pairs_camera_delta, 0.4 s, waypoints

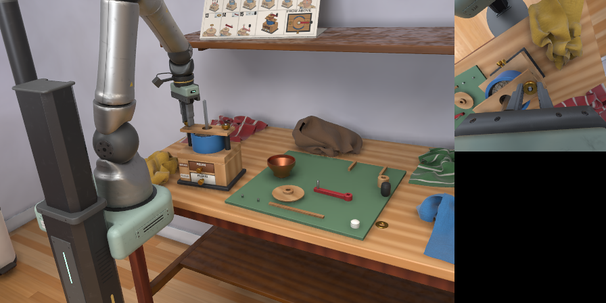R -128 -102 1412, 8 92 39, -55 -28 78, 26. Base. Camera 649, -8 -92 -39

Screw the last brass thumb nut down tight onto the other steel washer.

position x=+1 y=+0 z=+1 rotation rx=+3.9 ry=+44.6 rz=+18.9 grip=-26 | base forward=+0 left=+0 turn_left=+0.0
